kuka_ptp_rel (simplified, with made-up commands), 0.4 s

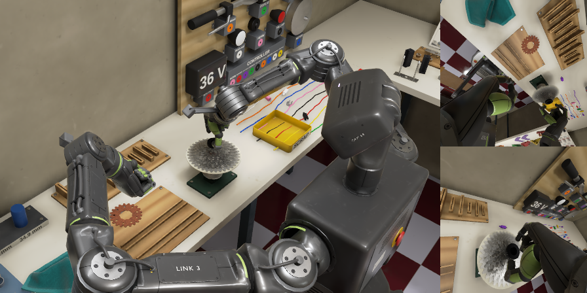R joints 107 29 -101 109 70 -98 114, 492 -123 164, 0 0 -100, 81 -59 0, 29, tips 14 17 107, 16 77 107, 6 44 70, -10 40 61, -21 39 56. L joints 114 57 -106 97 140 -73 126, 455 142 261, -3 -98 -20, 11 -21 97, 0, tips 32 -78 94, 29 -110 121, 5 -40 64, -10 -37 59, -22 -38 55. Torso joints 372. Base. Camera -211 768 1067, 47 -62 -63, -77 -64 5

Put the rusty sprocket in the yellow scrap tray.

R: PTP_REL {A1 1.25, A2 2.27, A3 0.56, A4 2.44, A5 -1.32, A6 8.46, A7 -12.95}
R: GRIP(29.2)
R: SET_thumb({thumb_x 0.9, thumb_y -1.0, thumb_z 0.1})
R: SET_middle({middle_x 0.0, middle_y 0.1, middle_z 1.5})
R: SET_ring({ring_x 0.1, ring_y -0.5, ring_z 2.0})
R: SET_little({little_x -0.4, little_y -0.4, little_z 2.1})
L: PTP_REL {A1 3.81, A2 7.95, A3 0.51, A4 -4.04, A5 0.73, A6 -11.91, A7 -4.72}
